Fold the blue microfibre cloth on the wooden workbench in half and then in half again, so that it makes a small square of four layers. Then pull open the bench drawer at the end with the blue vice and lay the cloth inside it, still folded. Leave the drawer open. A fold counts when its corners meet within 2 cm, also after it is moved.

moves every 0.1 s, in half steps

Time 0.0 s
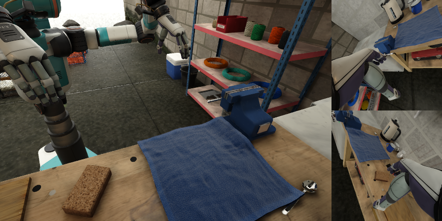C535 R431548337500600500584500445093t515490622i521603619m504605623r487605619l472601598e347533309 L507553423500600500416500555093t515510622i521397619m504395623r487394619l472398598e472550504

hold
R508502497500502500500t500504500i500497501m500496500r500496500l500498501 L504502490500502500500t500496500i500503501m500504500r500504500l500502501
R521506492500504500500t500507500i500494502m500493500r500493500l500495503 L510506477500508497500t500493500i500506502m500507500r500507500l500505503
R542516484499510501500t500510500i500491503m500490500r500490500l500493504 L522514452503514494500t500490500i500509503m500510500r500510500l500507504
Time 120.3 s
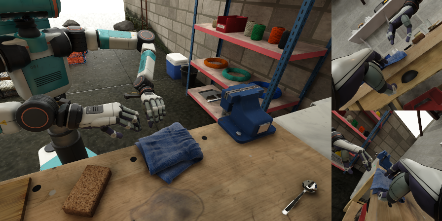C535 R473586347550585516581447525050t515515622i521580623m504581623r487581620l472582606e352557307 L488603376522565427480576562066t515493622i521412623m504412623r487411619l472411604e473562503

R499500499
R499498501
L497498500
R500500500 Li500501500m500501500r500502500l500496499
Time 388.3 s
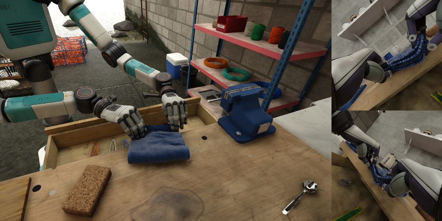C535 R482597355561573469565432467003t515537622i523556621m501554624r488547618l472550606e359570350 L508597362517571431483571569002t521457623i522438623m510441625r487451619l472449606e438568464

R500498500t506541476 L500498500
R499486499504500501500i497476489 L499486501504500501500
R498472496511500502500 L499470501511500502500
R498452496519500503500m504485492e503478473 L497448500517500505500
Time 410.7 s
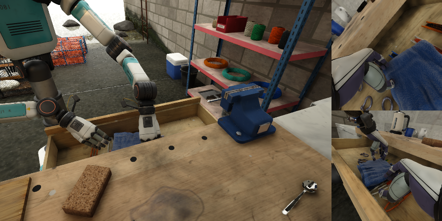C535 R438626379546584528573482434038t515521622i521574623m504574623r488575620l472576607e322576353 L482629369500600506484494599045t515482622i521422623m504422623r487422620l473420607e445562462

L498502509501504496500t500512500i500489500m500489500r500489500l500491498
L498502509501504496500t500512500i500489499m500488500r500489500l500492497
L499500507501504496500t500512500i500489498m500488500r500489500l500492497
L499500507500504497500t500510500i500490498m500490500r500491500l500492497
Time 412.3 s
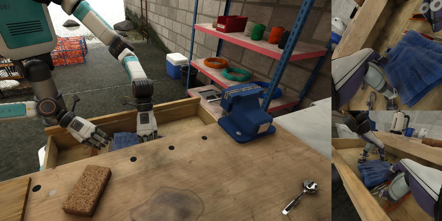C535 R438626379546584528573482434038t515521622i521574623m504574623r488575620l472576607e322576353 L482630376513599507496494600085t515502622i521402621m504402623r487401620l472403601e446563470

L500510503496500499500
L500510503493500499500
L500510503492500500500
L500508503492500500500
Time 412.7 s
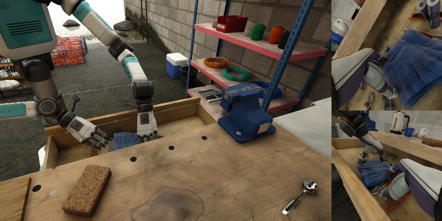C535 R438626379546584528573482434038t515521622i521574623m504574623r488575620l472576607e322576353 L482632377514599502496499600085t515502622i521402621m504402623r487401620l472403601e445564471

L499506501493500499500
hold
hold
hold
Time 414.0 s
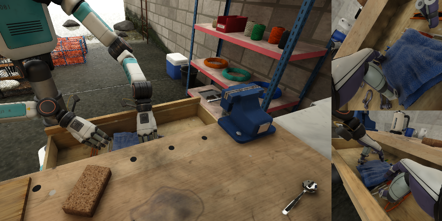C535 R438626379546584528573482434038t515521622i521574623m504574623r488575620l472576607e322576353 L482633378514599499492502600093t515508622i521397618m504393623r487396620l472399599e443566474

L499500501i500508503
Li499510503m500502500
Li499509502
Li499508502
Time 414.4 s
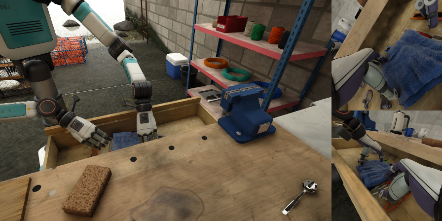C535 R438626379546584528573482434038t515521622i521574623m504574623r488575620l472576607e322576353 L482633378514599499492502600093t515509622i521404621m504395623r487396620l472399599e443566475

Li500506501m500501500
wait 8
Li501502500
hold
hold
hold
hold
Li500503501
hold
hold
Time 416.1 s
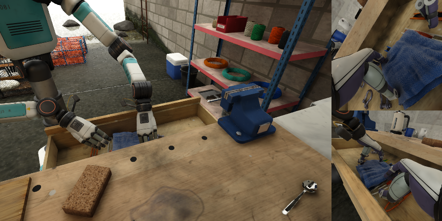C535 R438626379546584528573482434038t515521622i521574623m504574623r488575620l472576607e322576353 L482633378513599499492502600092t515509622i521408621m504396623r487396620l472399599e443566475

hold
hold
hold
Li500502500
Li500501500
hold
hold
hold
hold
Li500501500
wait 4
Li500502501
hold
Li500501500
hold
Li500500499
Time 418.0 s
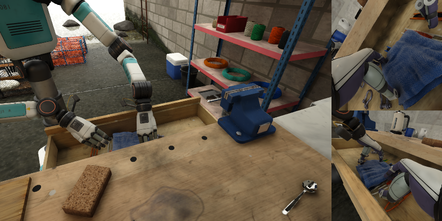C535 R438626379546584528573482434038t515521622i521574623m504574623r488575620l472576607e322576353 L482633378513599499492502600092t515509622i521408621m504396623r487396620l472399599e443566475

hold
Li500501500
Li500503501
hold
Li500504501
Li500502500
Li500501500
hold
L500500500501500499500i500502501
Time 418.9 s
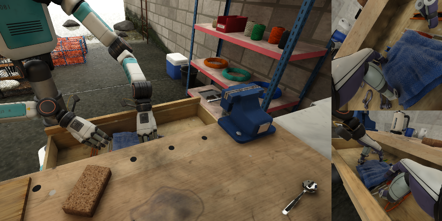C535 R438626379546584528573482434038t515521622i521574623m504574623r488575620l472576607e322576353 L482633378513599499492502600092t515509622i521408621m504396623r487396620l472399599e443566475

L500502500504500496500
L499504499507500490500
L496504499509500487500i500501500
L496506499512500487500i500500499r500499500
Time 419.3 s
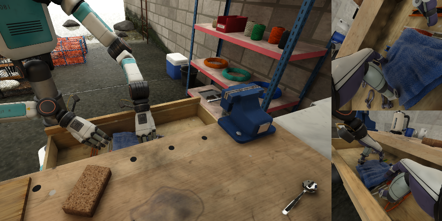C535 R438626379546584528573482434038t515521622i521574623m504574623r488575620l472576607e322576353 L482633378520598503492499600091t515509622i521408622m504396623r487396620l472399599e443566474

Li500499499
L501506501506500497500i501498500
L500506503
L500506503i501499500
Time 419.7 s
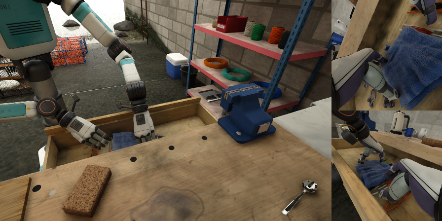C535 R438626379546584528573482434038t515521622i521574623m504574623r488575620l472576607e322576353 L482632378524597506492496600092t515509622i520408622m504396623r487395620l472399599e443566473

hold
hold
Li501499500
Li501500500
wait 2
Li501501501
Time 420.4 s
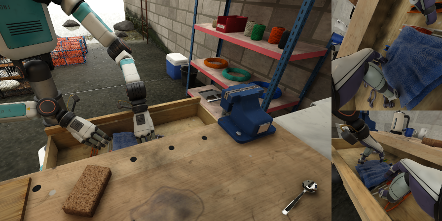C535 R438626379546584528573482434038t515521622i521574623m504574623r488575620l472576607e322576353 L482633378524597506492496600092t515509622i521407621m504396623r487395620l472399599e442566473

hold
hold
Lm500500501
Li501499499
hold
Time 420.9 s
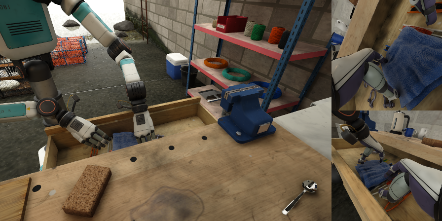C535 R438626379546584528573482434038t515521622i521574623m504574623r488575620l472576607e322576353 L482632378524597505492496600092t515509622i521407622m504396623r487395620l472399599e442566473

Li501498499
Li501498500m500500499
hold
Li501500500m500501499
hold
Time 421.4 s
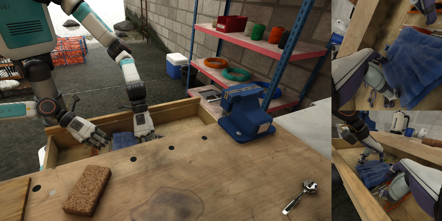C535 R438626379546584528573482434038t515521622i521574623m504574623r488575620l472576607e322576353 L482632378524597505492496600093t515509622i521406621m504396622r487395620l472399599e442566473

hold
hold
Li500502501
Li500503501
Lm500501501
hold
Li500502500
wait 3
Li500503501
Li500504501
Lm501500500
hold
hold
Li500503501
hold
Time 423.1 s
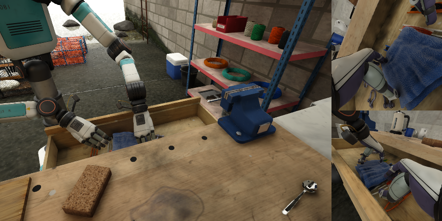C535 R438626379546584528573482434038t515521622i521574623m504574623r488575620l472576607e322576353 L481632377524597505493496600092t515509622i521407621m504396623r487395620l472399599e442566473

hold
Li500502500
Li501501500
Li501500500
hold
Lm500500499
Li500500499
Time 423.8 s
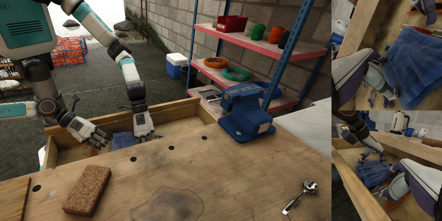C535 R438626379546584528573482434038t515521622i521574623m504574623r488575620l472576607e322576353 L482632378524597505493496600093t515509622i521406622m504396623r487395620l472399599e442566473

Li500499499
hold
Li500501501
Li500501501m499500501
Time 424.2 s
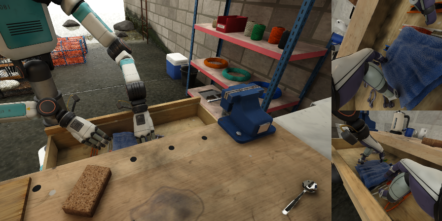C535 R438626379546584528573482434038t515521622i521574623m504574623r488575620l472576607e322576353 L481633378524597506493496600093t515509622i521405621m504395622r487395620l472399599e442566473

Li500502501
hold
hold
hold
Li501501500m501501500
Li501500500
hold
hold
hold
hold
Li500501500
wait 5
Li500502500
hold
Li500503501m500501501
Li500504501
Li500505501
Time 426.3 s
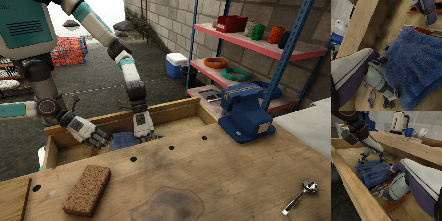C535 R438626379546584528573482434038t515521622i521574623m504574623r488575620l472576607e322576353 L481633377524597505493496600093t515509622i521406621m504396624r487395620l472399599e442566473

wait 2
L500508506500498500500i500504501m501501499
L500510506494498500500
L500510506493500499500i500505501
L502512507496500499500
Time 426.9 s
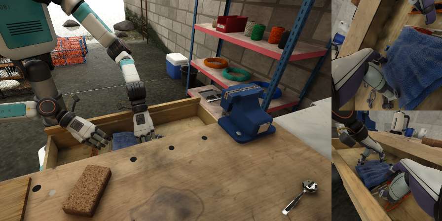C535 R438626379546584528573482434038t515521622i521574623m504574623r488575620l472576607e322576353 L481633377524597501492501600092t515509622i521406621m504397623r487395620l472399599e442567475

L502510504
L502508504501500501500i500504501
Lm500499500
hold
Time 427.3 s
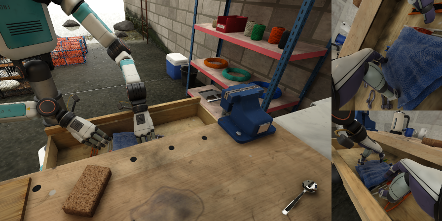C535 R438626379546584528573482434038t515521622i521574623m504574623r488575620l472576607e322576353 L481633378524597499492503600092t515509622i521407622m504396623r487395620l472399599e441567476

Li500503500
hold
Lt500503499i500512502
hold
hold
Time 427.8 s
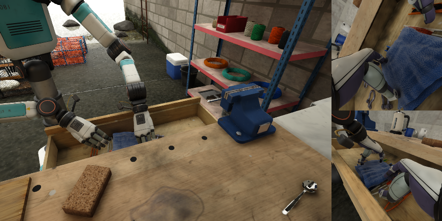C535 R438626379546584528573482434038t515521622i521574623m504574623r488575620l472576607e322576353 L481633377524597499492503600093t515511621i520409622m504396623r487395620l472399599e441567476

hold
Lt500501500
hold
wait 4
L500498506t500492501i501503500m500504500r501503500l500502501
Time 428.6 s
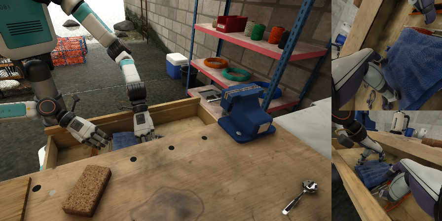C535 R438626379546584528573482434038t515521622i521574623m504574623r488575620l472576607e322576353 L481633377524597499492503600093t515512621i520412623m504396623r487395620l472399599e441567476

L500484506t500489501i501504500m500508500r501507500l500505503
L501472501t500486501i501503500m500511500r500509500l500507504
L504462501t500488500i500503500m500511500r500510499l501507503
L512464508499500501500t500488500m500511500r500510499l501507503
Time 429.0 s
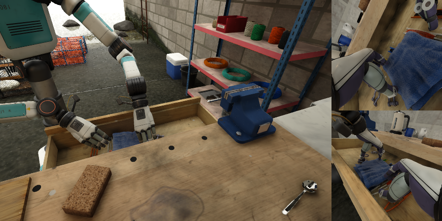C535 R438626379546584528573482434038t515521622i521574623m504574623r488575620l472576607e322576353 L482627378524597500492502600070t515497622i521416623m504408623r488406620l472407603e443566477

L522470517496498504500t500489500i500501500m500506500r500510500l501508503
L544480532493498507500m500505500r500505500l500507503
L563490546493498510500t500499500m500505500r500505500l500502501
L572494551492498512500t500501500r500504500l500502501
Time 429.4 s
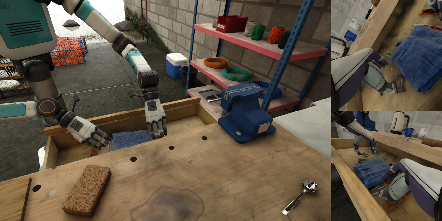C535 R438626379546584528573482434038t515521622i521574623m504574623r488575620l472576607e322576353 L493623386518598496490506599058t515489622i521417623m504415623r488414619l472414605e447562482

L571496553489498512500t501500500
L572504549489498512500t500496500i500503500
L573516547489498512500t501481498i500511500m500506500
L572524543489498512500t500499500i500501500m499500500
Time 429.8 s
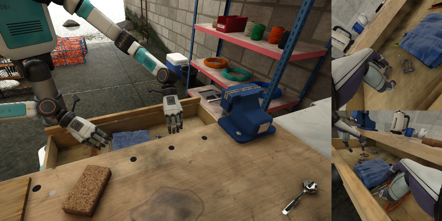C535 R438626379546584528573482434038t515521622i521574623m504574623r488575620l472576607e322576353 L509625397508599488488513598045t515481622i521423623m504420623r488416620l472415606e450558483

L569524540491498510500i500497500m500499500
L553520531493498507500
L535514521496498504500
L516508512
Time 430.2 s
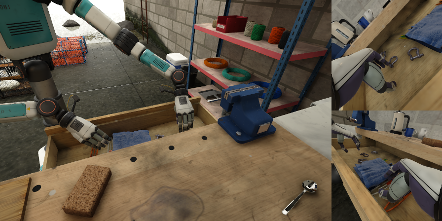C535 R438626379546584528573482434038t515521622i521574623m504574623r488575620l472576607e322576353 L519629402503598482486518597055t515487622i521417623m504417623r488416620l472415606e452555472

L504502504500500500500
hold
hold
R501496501496500502500t500499500i500501500m500501500r500501500l500501500
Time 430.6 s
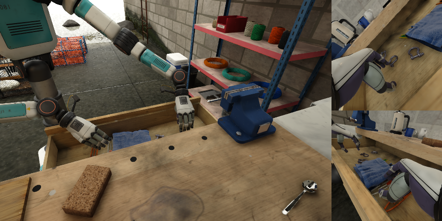C535 R438626379546585527573482434038t515521622i521574623m504574623r488575620l472576607e322576353 L519629403503598483486518597055t515488622i521417623m504417623r488416620l472415606e453555470

R507492504489498503500t500495500i500505500m500505500r500504500l500504499
R513486506479498508500t500492500i500508500m500508500r500508500l500507498
R518482510471498511500t500492500i500508500m500508500r500508500l500507498
R519480512467498513500
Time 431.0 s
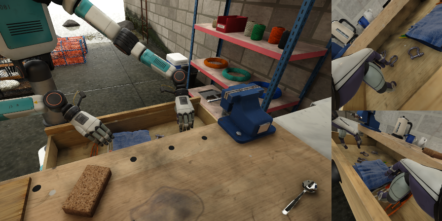C535 R441623380539591512576475439053t515514622i521582623m504582623r488582620l473583606e328577354 L519629403503598483486518597055t515488622i521417623m504417623r488416620l472415606e453555470

R519480512465496515500e551506509
R520480510465496515500e551504509
R520482510465498515500e550504516
R519484512467498513500l500499500e552504520
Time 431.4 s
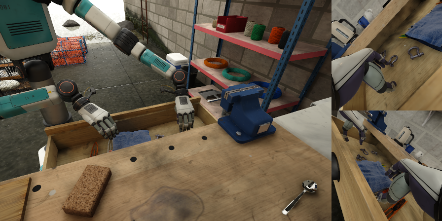C535 R446619382529595488580469449055t515512622i521583623m504583623r488584620l473585605e339579357 L519629403503598483486518597055t515488622i521417623m504417623r488416620l472415606e453555471

R521484513467496513500l500501500
R522486512465496515500
R523488513470496513500l500501500
R532490521488486508500
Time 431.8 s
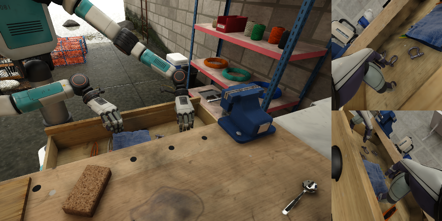C535 R450617383521592468584466458055t515512622i521583623m504583623r488584620l472585605e350579362 L519629403503598483486518597055t515488622i521417623m504417623r488416620l472415606e453555471

R544492523509476502500
R549496526520472502500
R552498528523472502500e532480480
R554502530523470502500
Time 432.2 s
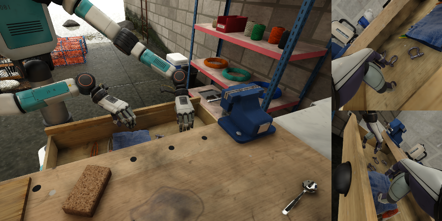C535 R462616391524596485593472475056t515512622i521583623m504583623r488584620l473585605e357576359 L519629403503598483486518597055t515488622i521417623m504417623r488416620l472415606e453555471

R554504530523470502500
R552508528521472500500
R550516529520474502500
R550526529517476502500
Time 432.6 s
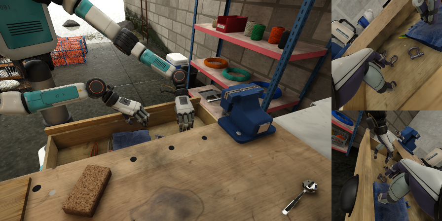C535 R474620398524597504597477491056t515512622i521583623m504583623r488584620l473585605e365571357 L519629403503598483486518597055t515488622i521417623m504417623r488416620l472415606e453555471

R550530529514478502500
R537532522511484502500
R525532514509490502500
R513534509504494501500
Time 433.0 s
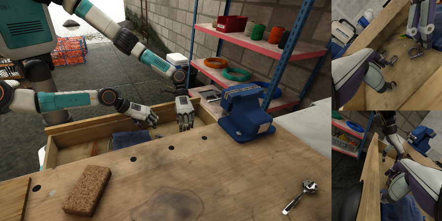C535 R481627402521597514598479500056t515512622i521583623m504583623r488584620l473585605e374568360 L519629403503598483486518597055t515488622i521417623m504417623r488416620l472415606e453555471

R507532504
R500530503
R499526501
R500514500
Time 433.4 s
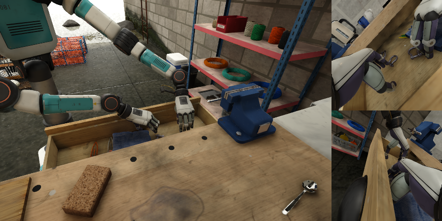C535 R482633403521597514598479501056t515512622i521583623m504583623r488584620l473585605e376569364 L519629403503598483486518597055t515488622i521417623m504417623r488416620l472415606e453555471

hold
hold
R499506499
R499512499
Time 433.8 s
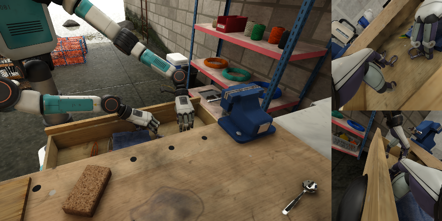C535 R482634403521597514598479500056t515512622i521583623m504583623r488584620l473585605e376569365 L519629403503598483486518597055t515488622i521417623m504417623r488416620l472415606e453555471

R503510500
R506506497
R508504494
R508504494e511492499
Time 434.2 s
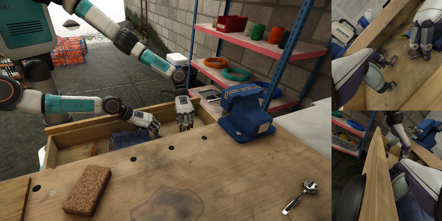C535 R483635402521597514598479501056t516512622i521583623m504583623r488584620l473585605e377568365 L519629403503598483486518597055t515488622i521417623m504417623r488416620l472415606e453555471

R511504494e511492499
R510504492e509494502
Rt498500500
hold
Rt497500500
hold
Rt498501500m500498500r500499500l500499500
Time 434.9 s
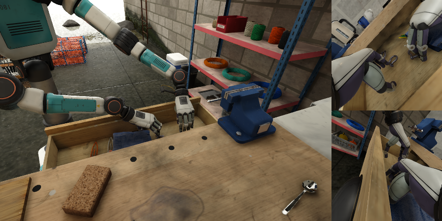C535 R485635401520597514598479500056t516512622i521583623m504583623r488584620l473585605e379567365 L519629403503598483486518597055t515488622i521417623m504417623r488416620l472415606e453555471

R496498499t498504500i500496500m500495500r500495500l500495501
R492490500t499508500i500493500m500492500r500492500l500492502
R493486502499494501500t500510500i500490500m500490500r500489500
R493488502496488507500t500509500i500490500m500495500r500495500l500493501
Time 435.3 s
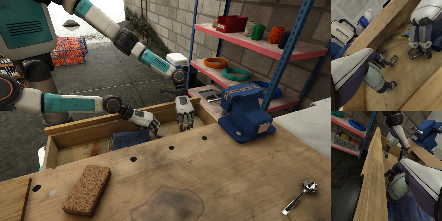C535 R483633401519597514598481504039t515520622i521575623m504574623r488574620l473578607e378567363 L519629403503598483486518597055t515488622i521417623m504417623r488416620l472415606e453555471

R493492499493486507500i500496500m500495500r500495500l500497500
R493496496490484508500i500496500m500497500r500497500l500496500
R493498493489484509500t501504499i500491499m500494500r500494500l500494500
R495500493490484508500t500499500i500498500m500499500r500499500l500498501
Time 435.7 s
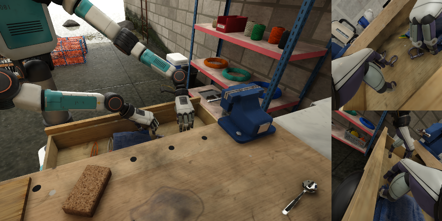C535 R482633400511599508598488517028t515525621i521567623m504569623r488570620l473572607e382561359 L519629403503598483486518597055t515488622i521417623m504417623r488416620l472415606e453555471

R494504497492484509500t500501500i500498500r500499500l500499500
R494504500493488507500i500504500r500501500
R497506500496492504500
R499508499
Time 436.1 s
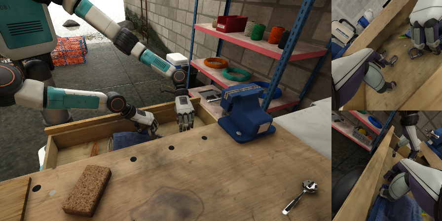C535 R481634400506600505597493525029t515525622i521570623m504570623r488570620l473572607e386557359 L519629403503598483486518597055t515488622i521417623m504417623r488416620l472415606e453555471

R500508500
R499506501t499499500
hold
hold
R500500500
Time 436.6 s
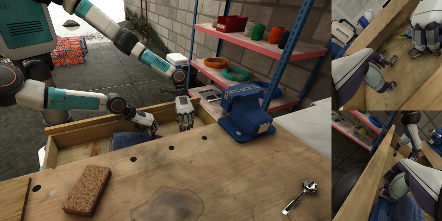C535 R481636400506600505597493525030t515525622i521570623m504570623r488570620l473572607e386557359 L519629403503598483486518597055t515488622i521417623m504417623r488416620l472415606e453555471

hold
Rt500501500m500499500r500497500l500496500
R500502500498500509500t500504500i500496500m500495500r500494500l500492500
R501504501497500519500i500493500
R503502503497500519500t500504500i500493500m500495500r500494500
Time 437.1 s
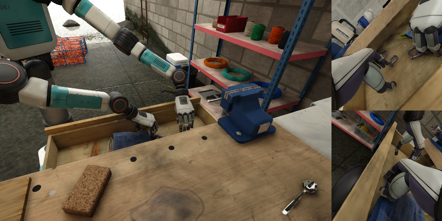C535 R481636400499600504597500525024t515528622i521567623m504567623r488565620l472566607e389555361 L519629403503598483486518597055t515488622i521417623m504417623r488416620l472415606e453555471

R503500503495500514500t500504500m500495500
R501498501496500510500i500497499m500495500
R501498501t500504500m500497500
Rt500505499i500497500r500498500l500498500
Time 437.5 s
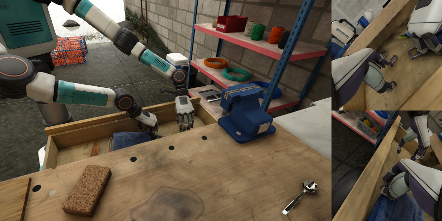C535 R481637400491600502597508525015t515531622i521562622m504561623r488562620l473564607e392554364 L519629403503598483486518597055t515488622i521417623m504417623r488416620l472415606e453555471

R501500501t502518493i499490498m500496498r500496500l500495500
Rt503529486i499483495m500492496r500495500
Rt503524488m500492497l500496500
Rt501511496i500492497r500495500l500495500
